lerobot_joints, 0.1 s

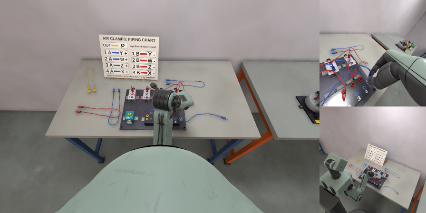R joints 3 7 135 -26 -108 46, 529 -90 183, 20 10 -97, 49 -87 1, 0, tips 20 44 148, 23 70 151, 8 54 75, -13 52 67. Torso joints 703. Base. Head 0 56. Camera 101 0 811, 56 0 -83, 0 -100 0
{"j1.pos": 2.8, "j2.pos": 6.6, "j3.pos": 135.1, "j4.pos": -26.2, "j5.pos": -108.1, "j6.pos": 46.4, "grip.pos": 0, "thumb_x.pos": 19.8, "thumb_y.pos": 43.6, "thumb_z.pos": 148.5, "index_x.pos": 22.6, "index_y.pos": 70.0, "index_z.pos": 150.7, "middle_x.pos": 8.4, "middle_y.pos": 54.1, "middle_z.pos": 75.3, "ring_x.pos": -13.4, "ring_y.pos": 51.9, "ring_z.pos": 67.3, "t1.pos": 703.1, "forward.pos": 0.0, "left.pos": 0.0, "turn_left.pos": 0.0, "pan.pos": 0.1, "tilt.pos": 56.0}

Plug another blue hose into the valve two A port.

{"j1.pos": 0.8, "j2.pos": -0.1, "j3.pos": 139.1, "j4.pos": -24.0, "j5.pos": -103.6, "j6.pos": 56.1, "grip.pos": 0, "thumb_x.pos": 23.8, "thumb_y.pos": 61.6, "thumb_z.pos": 142.5, "index_x.pos": 24.6, "index_y.pos": 52.0, "index_z.pos": 144.7, "middle_x.pos": 8.4, "middle_y.pos": 54.1, "middle_z.pos": 75.2, "ring_x.pos": -13.4, "ring_y.pos": 51.9, "ring_z.pos": 67.3, "t1.pos": 703.1, "forward.pos": 0.1, "left.pos": 0.0, "turn_left.pos": 0.0, "pan.pos": 0.1, "tilt.pos": 56.0}
